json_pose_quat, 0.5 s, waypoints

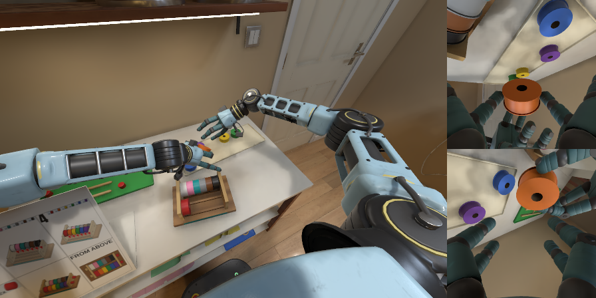R 576 -166 952, 17 80 -57, -44 58 68, 68, tips 18 -42 131, 19 42 131, -19 41 131, -19 -41 131. L 511 -112 917, 49 -48 -73, 78 61 13, 112, tips 19 92 116, 19 -95 112, -19 -34 131, -19 35 131. Base. Camera 127 -34 1362, 61 -28 -74, -41 -91 0
{"right": {"position": [0.576, -0.166, 0.952], "rotation": [0.180, -0.164, 0.872, 0.426], "gripper": 0.068, "thumb": [0.018, -0.042, 0.131], "index": [0.019, 0.042, 0.131], "middle": [-0.019, 0.041, 0.131], "ring": [-0.019, -0.041, 0.131]}, "left": {"position": [0.511, -0.112, 0.917], "rotation": [0.351, 0.430, 0.825, -0.106], "gripper": 0.112, "thumb": [0.019, 0.092, 0.116], "index": [0.019, -0.095, 0.112], "middle": [-0.019, -0.034, 0.131], "ring": [-0.019, 0.035, 0.131]}, "base": [0.000, 0.000, 0.000]}

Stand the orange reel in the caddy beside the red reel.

{"right": {"position": [0.653, -0.251, 0.891], "rotation": [0.263, -0.328, 0.880, 0.221], "gripper": 0.067, "thumb": [0.018, -0.041, 0.131]}, "left": {"position": [0.402, -0.041, 0.928], "rotation": [0.233, 0.668, 0.702, 0.086], "middle": [-0.019, -0.027, 0.130], "ring": [-0.019, 0.029, 0.131]}}
